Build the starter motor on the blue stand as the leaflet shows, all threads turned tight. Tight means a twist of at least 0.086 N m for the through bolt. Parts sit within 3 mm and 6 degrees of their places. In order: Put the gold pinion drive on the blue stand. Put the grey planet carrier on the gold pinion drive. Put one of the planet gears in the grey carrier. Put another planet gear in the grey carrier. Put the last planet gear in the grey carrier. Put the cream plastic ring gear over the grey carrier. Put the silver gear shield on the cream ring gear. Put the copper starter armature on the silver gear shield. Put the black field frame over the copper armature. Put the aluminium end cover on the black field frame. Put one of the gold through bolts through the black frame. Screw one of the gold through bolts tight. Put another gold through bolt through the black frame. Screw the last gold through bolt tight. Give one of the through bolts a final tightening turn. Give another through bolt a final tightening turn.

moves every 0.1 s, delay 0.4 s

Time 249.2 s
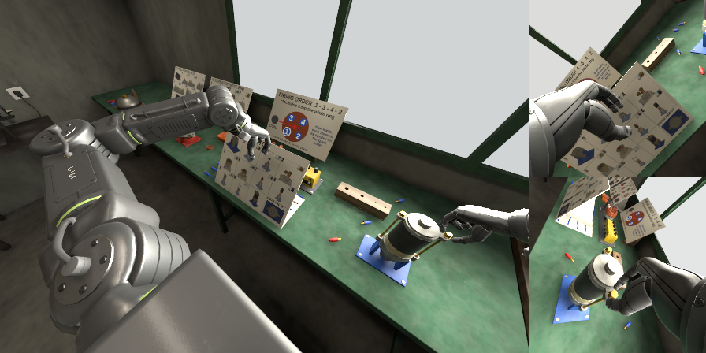C545 R617604303500600500469500595009t513524604i513555605m506536558r492534552l482533547e620548208 L496587363500600500424500436034t512484605i520438605m505437606r492466555l482467550e408552320

R500499499500506500500t500503500
R500499499500509500500t501500500i500499500
R500500499500523500500t501505499i501494498m500500499r500500499l500500499
R500500498500540500500t501510497i502490496m500500497r500500497l500500498
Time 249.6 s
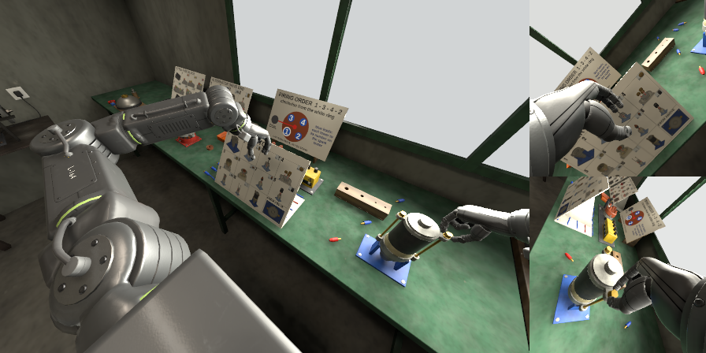C545 R617604303500600500470500595004t512527604i513552605m505537562r492534556l483533550e619548208 L496587363500600500424500436034t512484605i520438605m505437606r492466555l482467550e408552320

R499500498500556500500t501513496i502487495e498485501
R499499498500565500500l500500498
R499499499501570499500t502512496i502486495m500500497r500500498l501500498
R500498500502573499500r500500498e492492536
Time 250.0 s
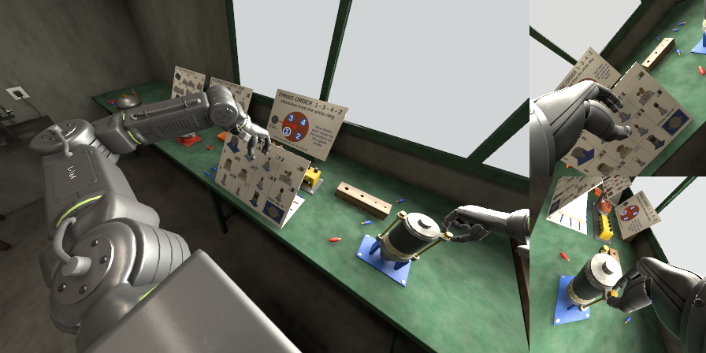C545 R617604303500600499480501598004t513528604i513551606m505537562r492534556l483533550e619546207 L496587363500600500424500436034t512484605i520438605m505437606r492466555l482467550e408552320

R500499500501573498500r500500498l501500498e486483548
R499499499501573498500m500500497r500500498l500500498e475469562
R499499499500573498500e464459569
R500499498499574498500r500500498l500500498e454458571
